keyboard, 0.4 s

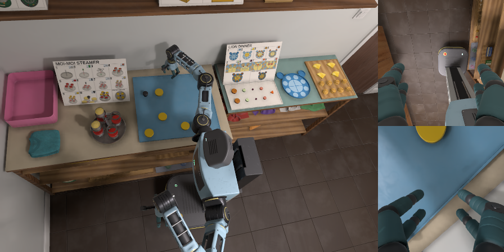R 78 1512 1133, 0 100 0, -78 0 63, 53, tips 19 -35 131, 19 35 131, -19 34 131, -19 -35 131. L 48 1258 179, 0 100 0, -14 0 99, 112, tips 19 66 131, 19 -66 131, -19 -66 131, -19 66 131. Base. Camera 1607, 12 89 43, 99 -14 0

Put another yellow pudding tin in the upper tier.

B -104 3 -4.3
